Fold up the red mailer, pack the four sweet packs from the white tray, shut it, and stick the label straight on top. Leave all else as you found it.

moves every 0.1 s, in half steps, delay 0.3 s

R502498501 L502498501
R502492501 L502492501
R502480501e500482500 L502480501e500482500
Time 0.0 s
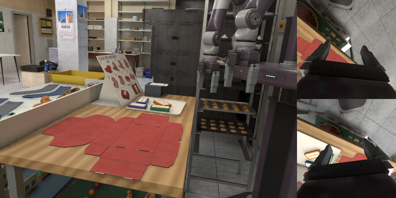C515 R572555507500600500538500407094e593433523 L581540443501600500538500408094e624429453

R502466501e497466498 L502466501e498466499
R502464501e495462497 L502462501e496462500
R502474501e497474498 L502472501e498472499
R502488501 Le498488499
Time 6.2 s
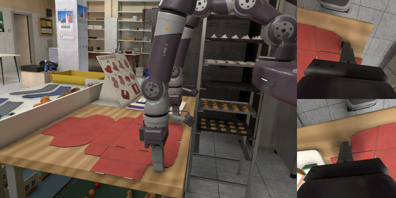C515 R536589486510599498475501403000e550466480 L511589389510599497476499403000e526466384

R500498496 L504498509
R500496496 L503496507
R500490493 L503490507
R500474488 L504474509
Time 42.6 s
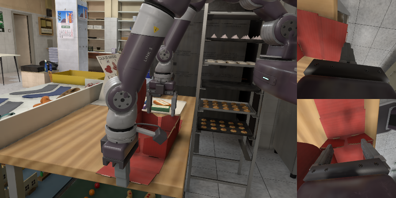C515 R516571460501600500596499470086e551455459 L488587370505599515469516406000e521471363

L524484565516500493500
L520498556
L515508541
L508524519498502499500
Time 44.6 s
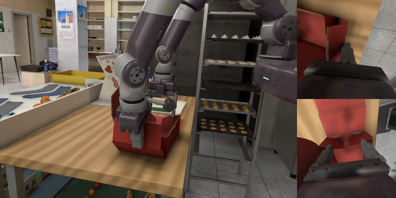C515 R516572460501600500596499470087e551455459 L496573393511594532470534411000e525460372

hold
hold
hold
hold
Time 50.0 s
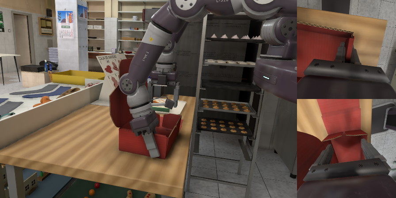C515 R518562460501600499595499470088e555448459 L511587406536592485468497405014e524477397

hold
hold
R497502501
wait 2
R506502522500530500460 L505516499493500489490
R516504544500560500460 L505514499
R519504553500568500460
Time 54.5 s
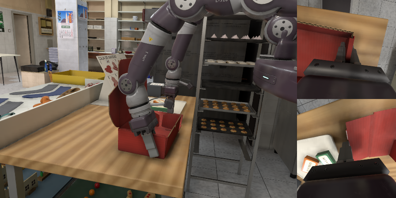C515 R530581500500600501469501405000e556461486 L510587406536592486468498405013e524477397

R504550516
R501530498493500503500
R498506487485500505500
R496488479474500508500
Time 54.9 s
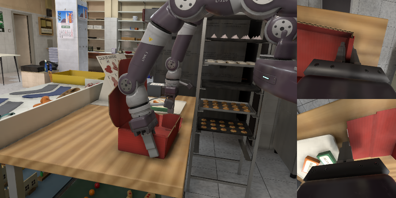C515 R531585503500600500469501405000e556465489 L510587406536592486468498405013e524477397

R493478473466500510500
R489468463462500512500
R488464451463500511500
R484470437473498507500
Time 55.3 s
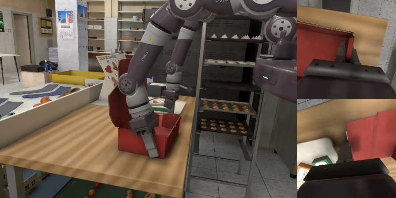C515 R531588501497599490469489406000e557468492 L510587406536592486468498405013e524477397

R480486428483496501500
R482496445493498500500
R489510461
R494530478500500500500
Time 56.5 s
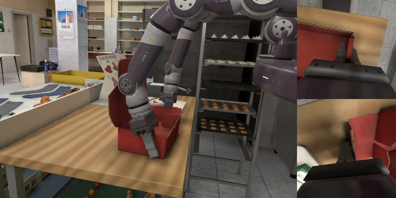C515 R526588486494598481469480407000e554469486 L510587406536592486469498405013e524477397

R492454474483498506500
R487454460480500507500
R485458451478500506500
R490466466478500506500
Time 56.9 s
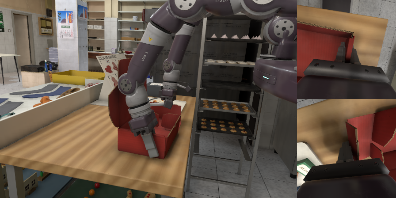C515 R525583484495599485469484406000e554464483 L510587406536592486469498405013e524477397

R498472492481498505500
R502470504484498504500
R502468501489500503500
R501482498495500501500
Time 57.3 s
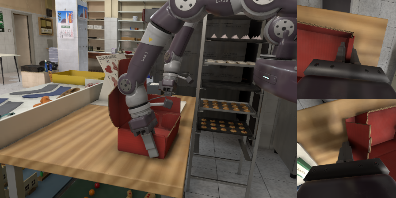C515 R522574477490595470470468410000e557458482 L510587406536592486469498405013e524478397

R498494499
hold
hold
hold
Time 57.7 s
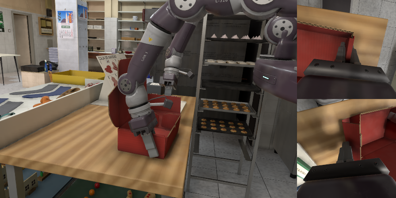C515 R523568477487592463472461413000e560455485 L510587406536592486469498405013e524478397

hold
R503498499
hold
hold
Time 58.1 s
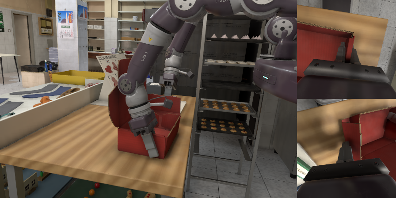C515 R522568478487592462472460413000e560455485 L510587406536592486469498405013e524477397

R501500498
hold
hold
R497502489492498498540
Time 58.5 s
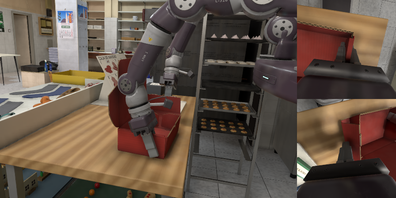C515 R523568478487592462472460413000e560455485 L510587406536592486469498405013e524477397

R497506477486496496540
R496506463484496495540
R496506451484494492516
R495508446485492491500
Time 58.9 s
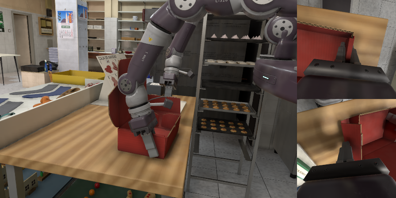C515 R523568476488591460472458414012e560456485 L510587406536592486469498405013e524477397

R497510447487492490500
R499512448493494491500
R500516453501494487500
R506520466516492477500
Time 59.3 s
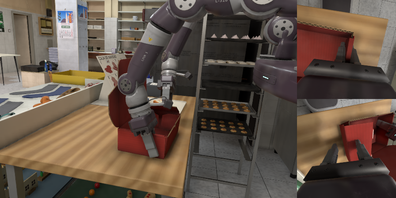C515 R521569467494586449473450418056e556460483 L510587406536592486469498405013e524477397

R513524482532490470500
R513524489540492468500
R515526495543494467500
R514528504542496472500
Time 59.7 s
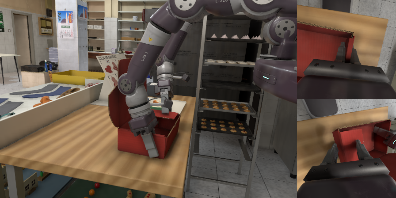C515 R522572457507587451472455416056e551463476 L510587406536592486469498405013e524477397

R516530512539498477500
R518530520528500484500
R515528525514500492500
R509516517
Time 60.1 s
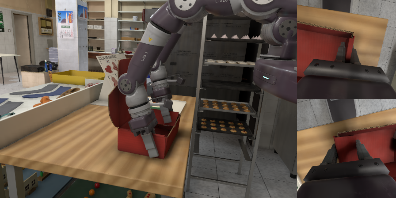C515 R525578456531593479469489406056e545468464 L510587406536592486469498405013e524477397

hold
R501502503502500501500
hold
hold
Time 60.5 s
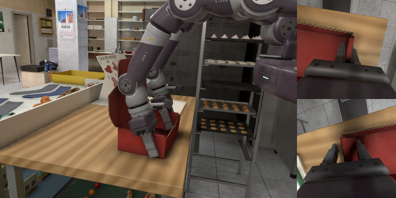C515 R528583460539592491469503405056e544473462 L510587406536592486469498405013e524477397

R502500501
R502500501500500500460
R502502501500500500460
R501504503501498498460
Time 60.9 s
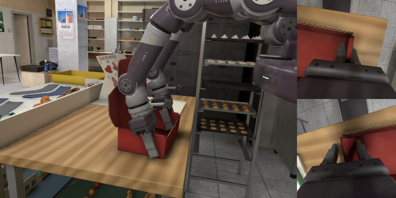C515 R528583460538592491469504405056e544473462 L510587406536592486469498405013e524478397

R503504507501498498479
R502504501503500499500
R502504501
hold
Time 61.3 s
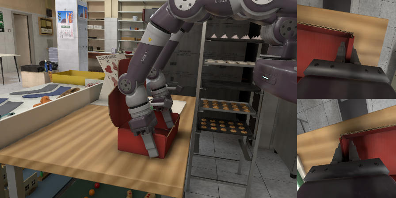C515 R528584460538592490469503405015e544473462 L510587406536592486469498405013e524478397

hold
hold
R502510501505498496508
R502516501
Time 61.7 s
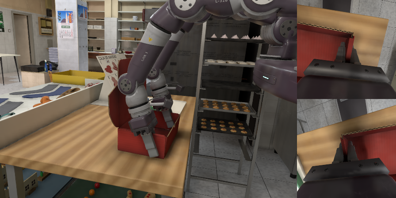C515 R528584460538592489468502405013e544474463 L510587406536592486469498405013e524478397

R500520500501500494508
R503526499501500491500
R503526499
R503526499501500491500
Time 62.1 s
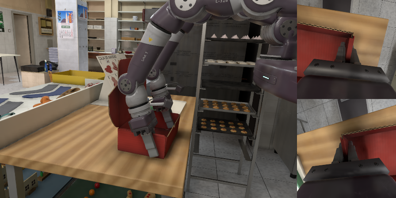C515 R528584460538592490469503405014e543475463 L510587406536592486469498405013e524478397

hold
R504520498498500487508
hold
hold
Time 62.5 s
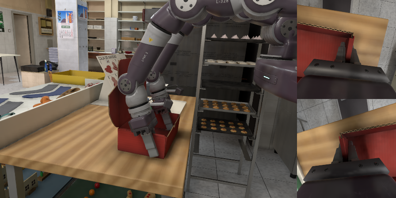C515 R528587461538592491469503405015e543477463 L510587406536592486469498405013e524478397

R505518499498500487519 L513514494492502490521
hold
hold
hold
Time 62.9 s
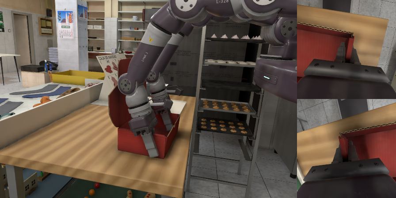C515 R528587460538592491469503405015e543477463 L510587406536592486469498405013e524478397

R505518496 L512514496494502490500
hold
L512508496
L512492496
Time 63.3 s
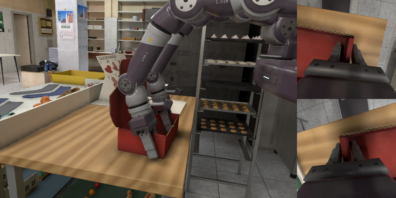C515 R528587461538592491469504405033e543477463 L510587406537592485469497405034e524478397

R505510496 L509466496498502496500
R505494496497502489500 L498438499502500508500
R505468496499500495500 L496420495506500517500
R504436498501500503500 L503418483512500523500
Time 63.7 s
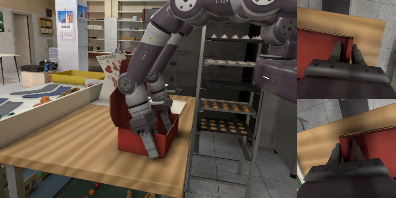C515 R528587461538592491469504405033e543477462 L511586406539591484468497405034e524478397

R509416501503500514500 L511428462513500524500
R520416505505498524500 L508446435510500522500
R527432521502498527500 L501462417506500517500
R532450547501500522500 L495472406504500512500
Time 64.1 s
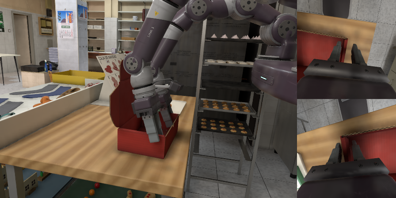C515 R527580461538592491469504405034e545469462 L510571404527596489469498405034e529457394

R540466570502500515500 L491478402503500511500
R546478583503500511500 L492480397502500513500
R551482591505500508500 L496482421501500510500
R551484594505500508500e531472558 L499490462e505492480
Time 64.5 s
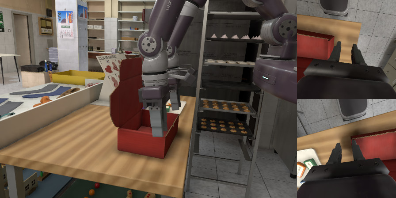C515 R533565466520598494469500405034e555449465 L510562387513599496469500405034e534443381

R550484595504500509500 L501498491
R549484594505500508500
R539488572504500505500
R520494533
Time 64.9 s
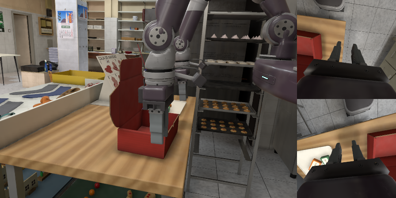C515 R543561485512599496468500405034e564441477 L509558371507600498469501405034e536438369

R508498507
hold
R500500500502500501500
hold
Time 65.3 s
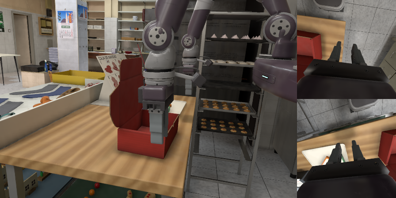C515 R551558499507600498469500405034e571438486 L509558372507600498469500405034e535439370

hold
R503498499
hold
L503498495
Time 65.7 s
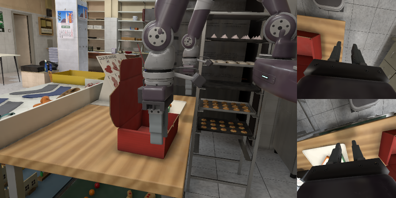C515 R551558500507600499469501405034e571438486 L509559371507600498469500405034e535439370

hold
hold
hold
B503498500
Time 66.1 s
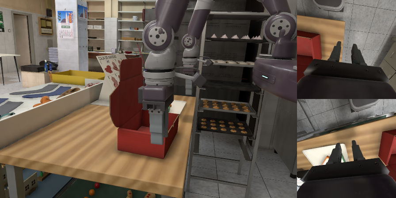C515 R551558500507600499469501405034e571438485 L509558371507600498469500405034e535439369

B513492499
B526483498
B535476498
B538474497
B534477497
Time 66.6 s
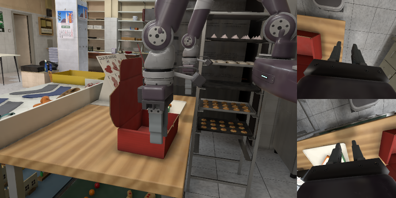C515 R550558501506600499468501405034e569438488 L508558372507600498469500405034e533439371

B524485498
hold
hold
hold
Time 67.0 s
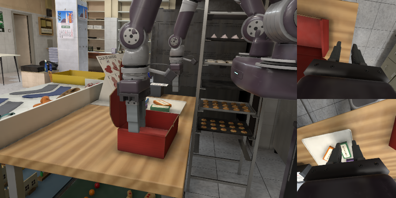C515 R536559517507600498468500405034e557438502 L493559389507600497468499405034e521439386

hold
hold
hold
hold
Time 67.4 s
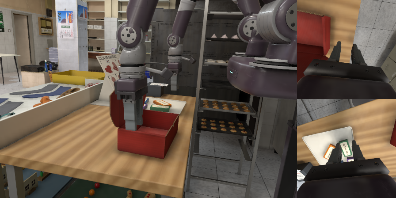C515 R536558517506600499468501405034e556437503 L493558389507600498468500405034e519438388

hold
hold
hold
R472526520501492503540 L494500475
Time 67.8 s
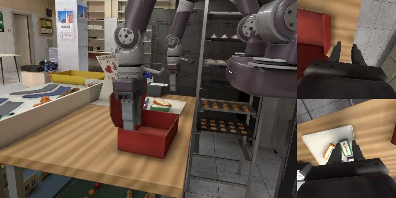C515 R535559518507600498468501405034e555438504 L492559390507600497468500405034e519439388

R441552540500484507540 L489500452
R432560543501482510539 L488500442
R437554539503482511500 L489498444
R462532524 L495498465499498502500
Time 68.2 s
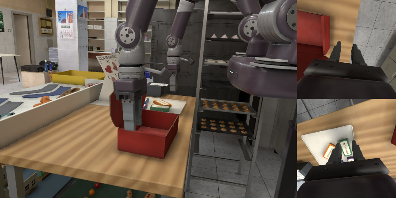C515 R533560520506600499470501405039e554440505 L492558388507600497468500405034e518439386

hold
hold
L503498499500500500500
R500500500
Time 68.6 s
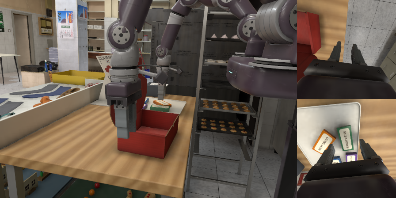C515 R521572528501600500481500402078e547452511 L489559377507600498469500405034e518439379

R500500500
L502498501
hold
hold
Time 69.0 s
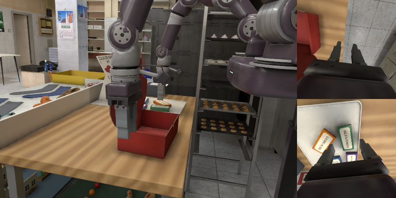C515 R521572528500600500481500402078e547453510 L489558377507600498469500405034e518439379

hold
hold
R503498499
hold
hold
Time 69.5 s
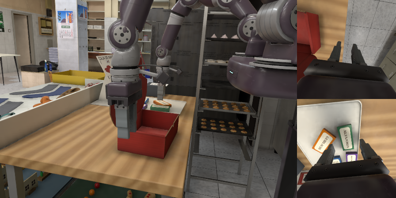C515 R520572528500600500481500402078e547452511 L489558377507600498469500405034e518439379

hold
R500526496500500500486
R500554493
R499552495
R501540498
R503534499
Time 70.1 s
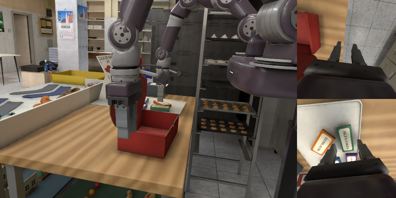C515 R521576527500600500481500402064e546454511 L489558377506600498469500405034e518439379

R503530499
R503516499
hold
R500498500
